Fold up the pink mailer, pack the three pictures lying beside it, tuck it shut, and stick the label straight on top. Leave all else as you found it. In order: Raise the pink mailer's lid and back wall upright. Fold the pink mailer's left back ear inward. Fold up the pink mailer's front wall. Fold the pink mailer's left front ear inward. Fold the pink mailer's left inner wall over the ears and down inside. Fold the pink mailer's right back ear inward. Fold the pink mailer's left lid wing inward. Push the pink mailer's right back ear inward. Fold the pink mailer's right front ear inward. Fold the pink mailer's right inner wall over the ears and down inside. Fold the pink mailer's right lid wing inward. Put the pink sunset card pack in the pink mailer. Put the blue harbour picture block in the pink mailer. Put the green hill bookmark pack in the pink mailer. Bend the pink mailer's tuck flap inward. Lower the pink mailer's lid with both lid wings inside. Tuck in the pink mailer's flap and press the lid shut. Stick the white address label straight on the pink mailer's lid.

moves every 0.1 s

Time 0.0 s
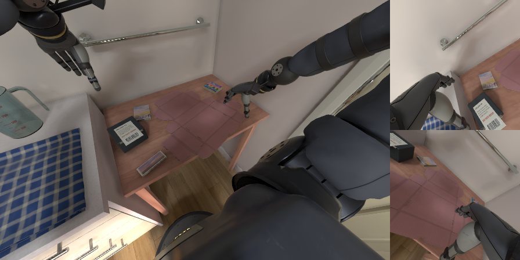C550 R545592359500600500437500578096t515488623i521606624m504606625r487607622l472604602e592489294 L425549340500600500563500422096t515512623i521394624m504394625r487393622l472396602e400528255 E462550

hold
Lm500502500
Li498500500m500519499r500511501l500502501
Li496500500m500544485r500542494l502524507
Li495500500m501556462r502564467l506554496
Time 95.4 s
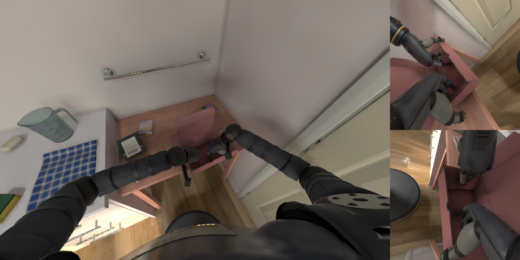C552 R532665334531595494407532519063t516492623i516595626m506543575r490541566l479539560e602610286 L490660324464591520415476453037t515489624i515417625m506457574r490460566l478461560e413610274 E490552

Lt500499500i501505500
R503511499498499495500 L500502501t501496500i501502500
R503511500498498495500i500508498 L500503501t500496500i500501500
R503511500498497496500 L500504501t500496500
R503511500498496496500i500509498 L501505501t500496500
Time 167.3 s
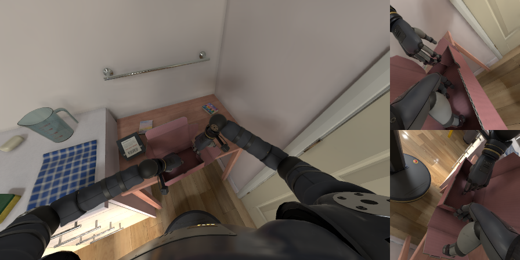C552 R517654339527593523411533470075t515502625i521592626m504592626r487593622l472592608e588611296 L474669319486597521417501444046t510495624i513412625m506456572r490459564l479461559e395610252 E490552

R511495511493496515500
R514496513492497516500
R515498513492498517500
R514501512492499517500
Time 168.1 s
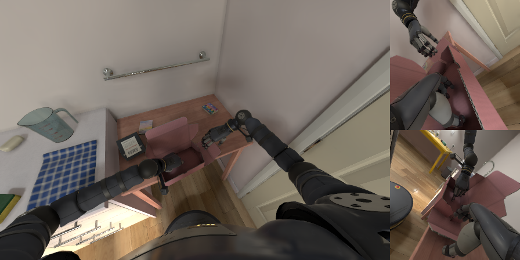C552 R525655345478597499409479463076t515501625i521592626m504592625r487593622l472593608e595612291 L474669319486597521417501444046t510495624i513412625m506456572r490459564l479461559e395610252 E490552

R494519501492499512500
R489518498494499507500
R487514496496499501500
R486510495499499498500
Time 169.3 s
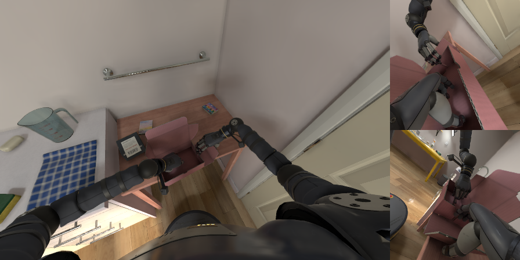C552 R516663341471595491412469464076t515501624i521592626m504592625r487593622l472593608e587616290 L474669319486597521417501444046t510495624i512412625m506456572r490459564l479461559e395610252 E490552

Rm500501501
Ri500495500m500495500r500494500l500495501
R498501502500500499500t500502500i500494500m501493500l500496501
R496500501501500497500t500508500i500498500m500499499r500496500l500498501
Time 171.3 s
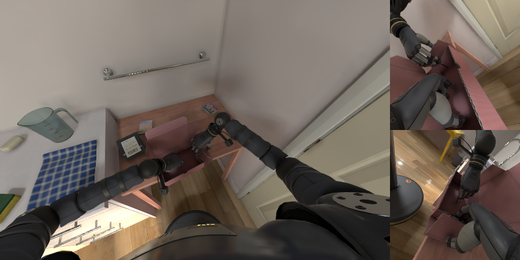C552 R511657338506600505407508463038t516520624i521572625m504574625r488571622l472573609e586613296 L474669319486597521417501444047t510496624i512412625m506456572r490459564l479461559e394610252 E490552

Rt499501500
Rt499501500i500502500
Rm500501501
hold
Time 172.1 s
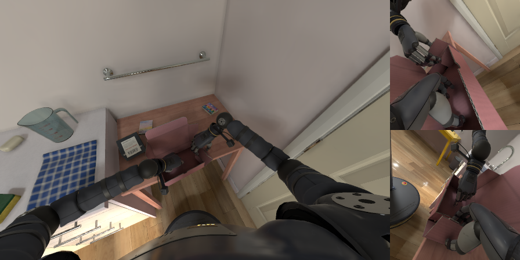C552 R510654337497600504407499463045t515516625i521575625m504575625r488571622l472573609e588613294 L474669319486597521417501444047t510496624i513412625m506456572r490459564l479461559e395610252 E490552

R490490495500501517500t500499500i500504501m500504500r500509500l500508500
R490491495500501516500t500495500i500507501m500507500r500512500l501509500
R491494497501501512500
R495498499500500506500t500497500l500506500
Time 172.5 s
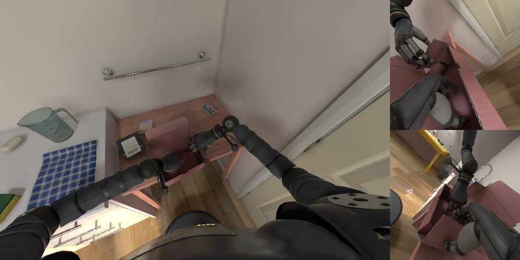C552 R505650334474597505409478464057t515509625i521581626m504581625r488581622l473581609e591616287 L474669319486597521417501444046t510495624i513412625m506456572r490459564l479461559e394610252 E490552

R498501501
Rt500502500
Rt500504500
R499501502t500504499 L499501502500500500500
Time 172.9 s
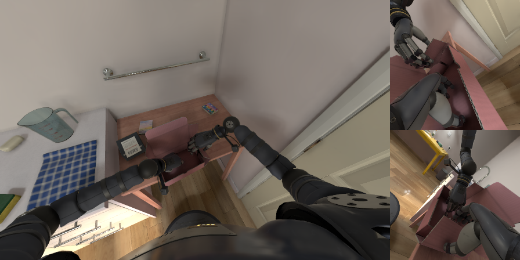C552 R505650334473596505410476464060t515507625i521582626m504582625r488583622l472585609e591616287 L474669319486597521417501444046t510495624i512412625m506456572r490459564l479461559e395610252 E490552

Rt501505499
Rt501505500
Rt500504500
Rt500504500
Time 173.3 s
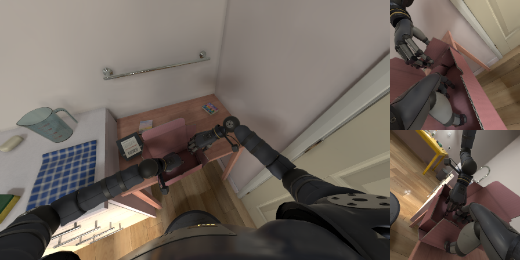C552 R505650334473596505410477464057t515510624i521582626m504582625r488583622l472585609e591616286 L474668319486597521417500444046t514496625i515412625m506456572r490459564l479461559e395610252 E490552

R499500500 L498505499
R498499499500501502500 L496512497499500499500
R496497497501501504500t500503500 L494517496
R493497496502501507500 L493518496
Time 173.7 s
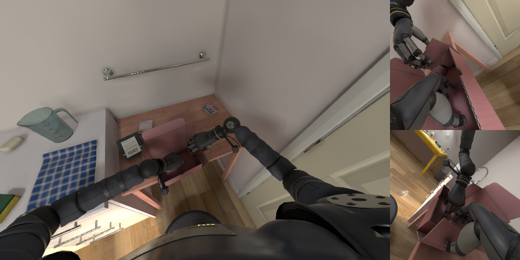C552 R504649333470595506410474464056t514512624i521582626m504582625r488583622l472585609e591617285 L474669319487597521417501444047t512496624i513412625m506456572r490459564l479461559e395610252 E490552

R490497496502502509500
R488499495502502508500 L493517498498500499500
R488500495502501506500
R488501496502501503500
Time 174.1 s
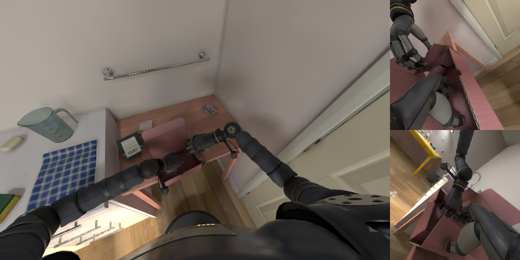C552 R500647330459591510413465465056t514512624i521582626m504582625r488583622l472585609e591620280 L474669319486597521417501444046t511495624i513411625m506456572r490459564l479461559e395610252 E490552

R490502497502501501500
R493502499t501502501
hold
L493517499
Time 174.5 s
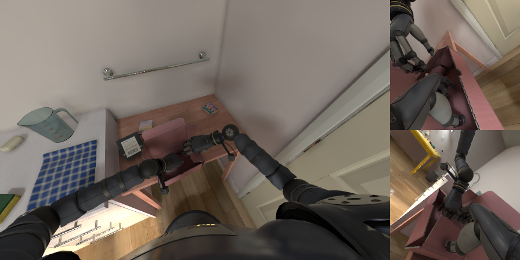C552 R497647329459590512413465465055t515512625i521582626m504582625r488583622l472585609e590620279 L474669319486597521417500444046t511495624i513411625m506456572r490459564l479461559e395610252 E490552

R499503503
R499503503499500501500t501503500i500499500m500498500r500498500l500499500
R500502504498500504500t500510500i500491500m500490500r500490500l500491500
R501502505496500508500t500511500i500489500m500488500r500488500l500489500
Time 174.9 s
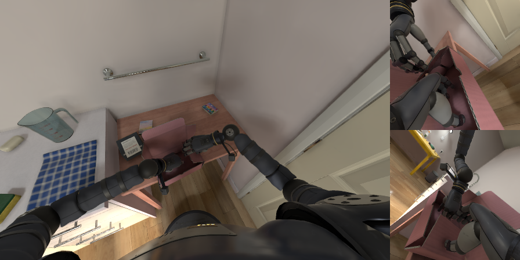C552 R497647329456589511414462466051t515514625i521580626m504580626r488580622l472583609e590621279 L474669319486597521417500444046t511495624i513411625m506456572r490459564l479461559e395610252 E490552

R501502504496500508500t500511500i500488500m500488500r500488500l500489500
R500502503498499505500t500503499i500496499m500499499l500492500
R499503502499499501500t501516496i500490498m500496499r500495500l500494500
R498504502500500499500t503529490i500484495m500492497
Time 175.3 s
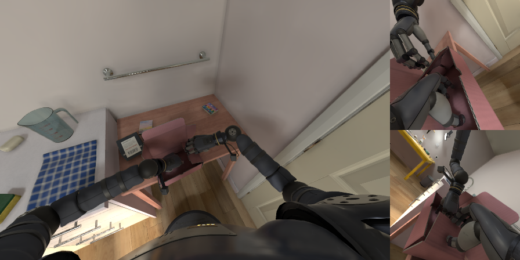C552 R498647329450586508417454467031t515524624i521569625m504571625r488568622l472570609e590621277 L474669319486597521417500444046t511495624i513411625m506456572r490459564l479461559e395610252 E490552

R497504501501500497500t502523493i500487497m500492498
R497504501502500494500t502511497i500493498m500496499r500496500l500496500
R497503501502500493500t498482506i500509503m500503502r500501500l500500499
R497504501502500492500i500511503r500501500l500501500
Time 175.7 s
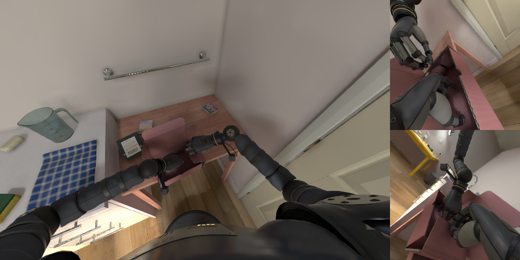C552 R497648329455589510415460466000t517545618i521558622m504563623r488565622l472567609e590621279 L474669319486597521417500444046t511495624i513411625m506456572r490459564l479461559e395610252 E490552

R497504501502500493500i500512504l500502500
Rt500490502i500503501
Rt500494502i500499500
R499501502t501495501 L499501502500500500500
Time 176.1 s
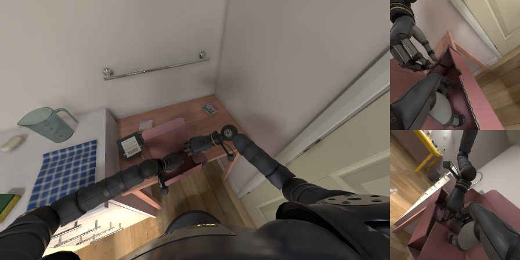C552 R497649329461591512412468465025t514527624i521568626m504566625r488567622l472569609e590620280 L474669319486597521417500444046t511495624i513411625m506456572r490459564l479461559e395610252 E490552

hold
Ri500499500
hold
Rt500500501
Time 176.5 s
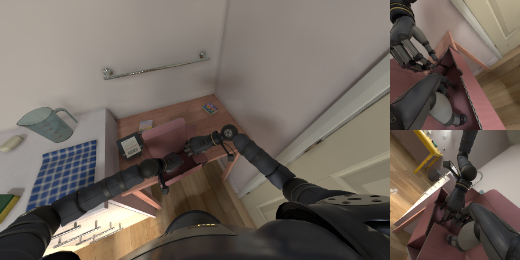C552 R497649328461591512412468465027t515525625i521566626m504566625r488567622l472569609e591620279 L474668319486597521417500444046t514495625i515412625m506456572r490459564l479461559e395610252 E490552

hold
R499502500501500498500t501501500 L497507499
R499502499503500493500t500501500 L494514498499500499500
R499501499503500493500t500501500 L492518497
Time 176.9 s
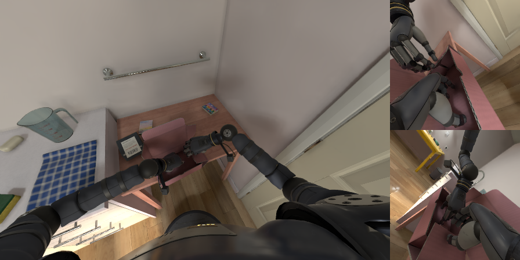C552 R497649329466593514411473464026t515526625i521566626m504566625r488567622l472569609e590620281 L474669319487597521417501444046t513496624i514412625m506456572r490459564l479461559e395610252 E490552

Rt501501500 Li501500500
R498502502t501502500
Rt502502499
hold
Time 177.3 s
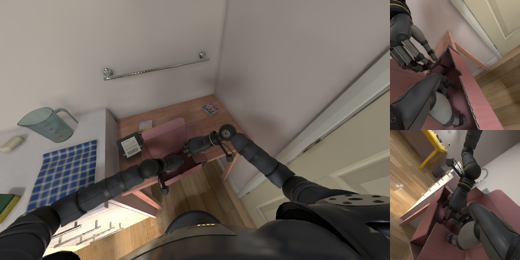C552 R497649328468594516410476464024t514527625i521566626m504566625r488567622l472569609e590620281 L474669319486597521417500444046t512494624i513411625m506456572r490459564l479461559e395610252 E490552

hold
hold
hold
R502498504499500501500
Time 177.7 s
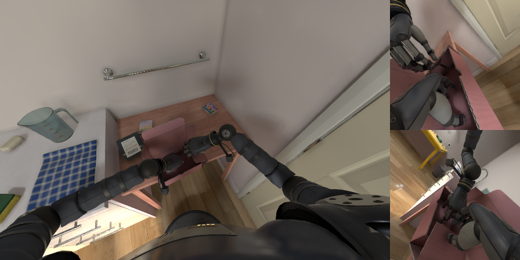C552 R497649328468593516410475464024t515528624i521566626m504566625r488567622l472569609e590620281 L474669319486597521417500444046t512494624i513411625m506456572r490459564l479461559e395610252 E490552

R506495507498500504500
R511493510497500506500
R515492512496500508500t501499501
R518492514495500510500
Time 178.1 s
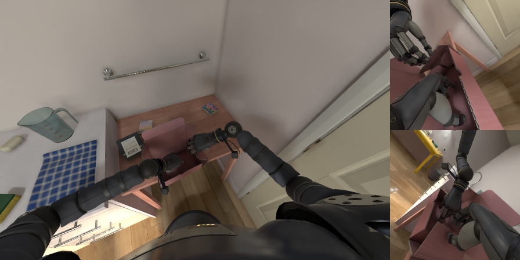C552 R502645331460591512413466465024t516528624i521566626m504566625r488567622l472569609e593618281 L474669319486597521417500444046t512494624i513411625m506456572r490459564l479461559e395610252 E490552

R520493514495500511500
R523495516495500512500
R525497517495500513500
R527500517494500513500t499500500
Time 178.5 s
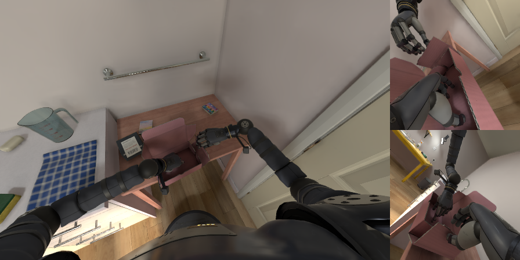C552 R512642337443582505421448468025t516527625i521566626m504567625r488567622l472569609e596618279 L474669319486597521417500444046t512494624i513411625m506456572r490459564l479461559e395610252 E490552

R527503517494500512500
R523505516496500510500
R517506513497500507500
R508505508498500503500
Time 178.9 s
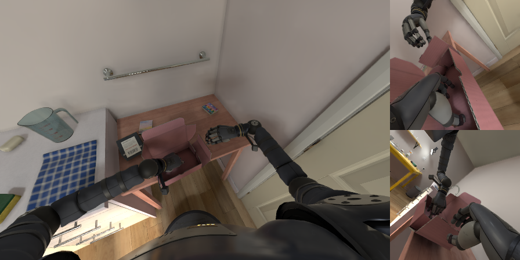C552 R522643343431572500431434472024t515527625i521566626m504567625r488567622l472569609e594618280 L474669319486597521417500444046t512494624i514411625m506456572r490459564l479461559e395610252 E490552

hold
R498501502500500500500
hold
hold
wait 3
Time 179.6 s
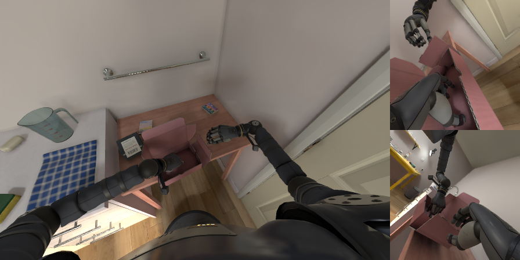C552 R523643343430572500431433472024t515527625i521566626m504567625r488567622l472569609e594618281 L474669319486597521417500444046t512494624i513411625m506456572r490459564l479461559e395610252 E490552

R498502503
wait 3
Rt500499500i500502501m500499500
Rt499491501i499512502m500493496r500495497l501499500
Rt499477501i497526501m501481478r501481485l503487495
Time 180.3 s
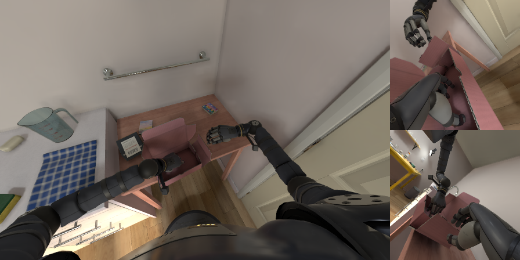C552 R522643344430572500431433472027t515525625i521569627m504565624r488566621l472569609e594618281 L474669319486597521417500444046t512494624i514411625m506456572r490459564l479461559e395610252 E490552

Rt500467499i495533498m502479462r502472463l507473480
Rt500469497i495528496m502485460r502479454l507471461
Rt501480497m501494473r501493464l504484460
Rm500500486l501496471
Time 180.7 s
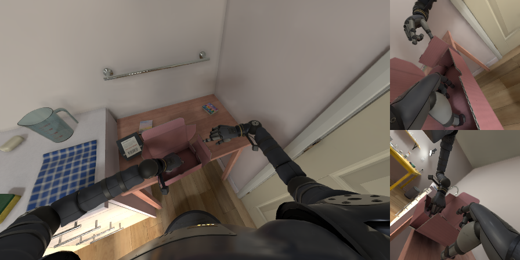C552 R522643344430572500431433472069t515490624i515605624m506543581r490539574l480538574e594618281 L474669319486597521417500444046t512494624i514411625m506456572r490459564l479461559e395610252 E490552

Rm500500493r500500495l500500489
Rr500500498
R501502501501504500500t500508502i500492502r500500496l500501497
R504505500504511500500t500516502i500489502
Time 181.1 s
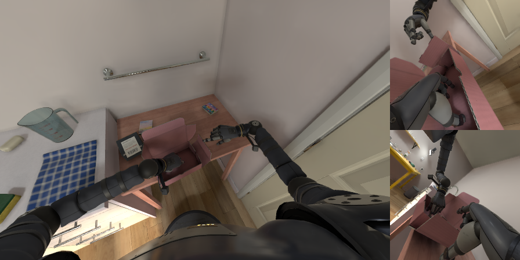C552 R523643343430572502431433474070t515489623i515604624m506543574r490540569l479538562e595618279 L474669319486597521417500444046t512494624i514411625m506456572r490459564l479461559e395610252 E490552

R508510499506515501500i500489501
R510515500507517502500t500511500i500488500
R507519501507517502500t500508499i500489500
R502521500507517501500t500509499i500488500
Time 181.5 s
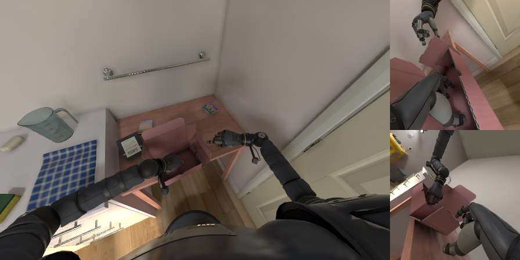C552 R527649344432568526427433484045t515506625i515588626m506543574r490540566l479539559e597622264 L474669319486597521417500444046t512494624i514411625m506456572r490459564l479461559e395610252 E490552

R498521499506514501500t500503500i500496500
R496520499504508501500t500519498i501482498m500500498r500500498l500500498
R492515500500503501500t500501500i500499500m500501500r501500500l500499500
R487509500496499501500t501518497i502482497m500500499r500500499l500500499
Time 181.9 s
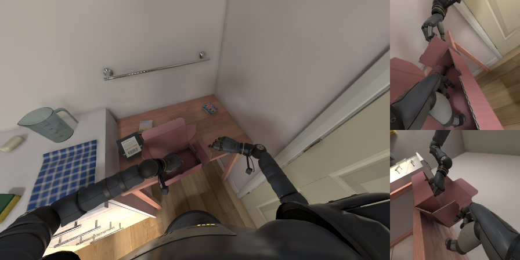C552 R526656343435565540427433490028t515517624i516575625m506543573r490540565l479539559e592626256 L474669319486597521417500444046t512494624i514410625m506456572r490459564l479461559e395610252 E490552

R483504498494496502500t499495501i499506501m500500501r500500501l500500501
R481500495493495503500t499496500
R481498494492494503500t499492501
R482498495492494503500i499505500e499499510
